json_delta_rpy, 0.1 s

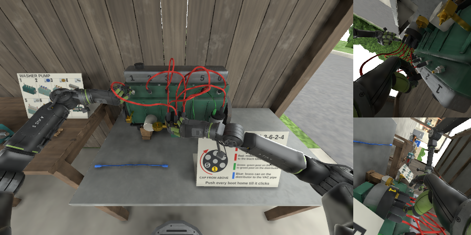R 489 -16 306, 87 40 -28, -40 92 5, 62, tips 15 9 124, 27 84 125, 5 86 125, -10 41 60, -22 40 54. L 613 240 416, 84 -51 20, 39 81 43, 12, tips 16 -33 124, 24 -60 125, 5 -61 126, -10 -43 56, -22 -42 51. Base. Head 0 41. Camera 108 1 678, 75 0 -66, 0 -100 0

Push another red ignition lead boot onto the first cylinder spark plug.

{"right": {"position": {"x": -16.2, "y": -11.7, "z": 5.6}, "grip": 0.72, "ring": {"ring_x": 0.1, "ring_y": 0.9, "ring_z": 1.1}}, "left": {"grip": 0.00}}
